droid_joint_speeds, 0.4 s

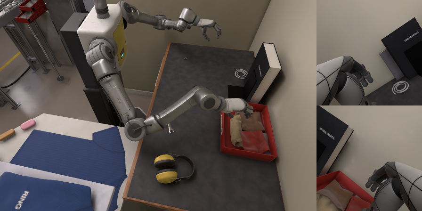R joints 32 48 -13 103 34 -58 28, 764 -391 1103, 44 8 -90, 90 6 44, 47, tips 13 19 134, 25 83 135, 7 83 135, -11 84 131. L joints 37 47 -32 123 15 -71 55, 696 212 1139, 49 -11 -86, -86 8 -50, 45, tips 14 -20 134, 25 -81 135, 6 -81 135, -11 -82 132. Torso joints 788. Base. Camera 429 -937 1820, -6 62 -78, 100 8 -1

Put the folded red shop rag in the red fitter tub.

[-0.18, 0.07, 0.09, 0.48, -0.03, -0.25, 0.19, 0.45, -0.002, -0.015, 0.000, 0.000, 0.014, 0.000, 0.000, 0.016, 0.000, 0.000, 0.014, 0.000, 0.00, 0.00, 0.00, 0.00, 0.00, 0.00, 0.00, 0.57, 0.000, 0.000, 0.000, 0.000, 0.000, 0.000, 0.000, 0.000, 0.000, 0.000, 0.000, 0.000, 0.000, 0.000, 0.000, 0.000]
